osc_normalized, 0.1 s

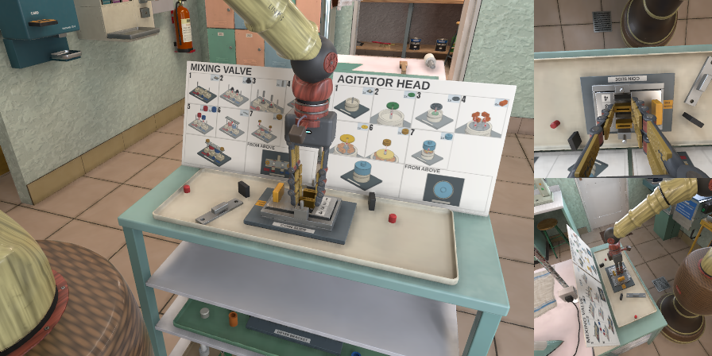R 571 -175 67, -1 0 -100, -17 98 0, 34. Camera -83 -461 494, 76 44 -48, 50 -86 -1

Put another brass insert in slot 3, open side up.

[0.001, 0.000, 0.009, 0.000, 0.000, 0.000, 0.17]
